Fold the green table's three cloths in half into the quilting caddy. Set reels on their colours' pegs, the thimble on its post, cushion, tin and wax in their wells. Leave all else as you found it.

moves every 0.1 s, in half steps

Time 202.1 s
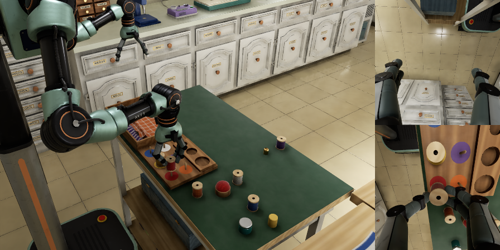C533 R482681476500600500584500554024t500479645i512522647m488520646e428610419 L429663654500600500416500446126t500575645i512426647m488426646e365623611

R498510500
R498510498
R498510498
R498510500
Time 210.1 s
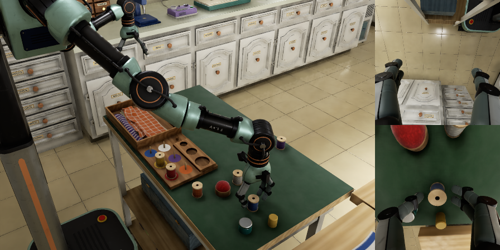C533 R546693443500600500584500554052t500465646i512534647m488534646e473603450 L429663654500600500416500446126t500575645i512426647m488426646e365623611

R494496497
Rt500505500m500495500
Rt500506500i500494500m500494500
R496498500t500506500i500494500m500494500
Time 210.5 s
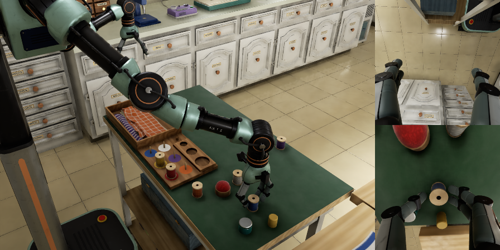C533 R546693442500600500584500554038t500472646i512527647m488527647e472604449 L429663654500600500416500446126t500575645i512426647m488426646e365623611

Rt500506500i500494500m500494500
Rt500506500i500494500m500494500
Rt500506500i500494500m500494500
Rt500506500i500494500m500494500
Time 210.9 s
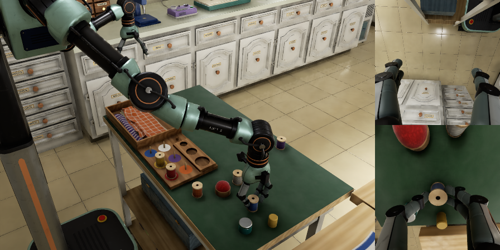C533 R546693442500600500584500554026t500478646i512521647m488522647e472604449 L429663654500600500416500446126t500575645i512426647m488426646e365623611

Rt500502499i500498499m500498499
Rt500505498i500496498m500495498
Rt500510496i500493497m500492497
Rt500513495i500491497m500490497
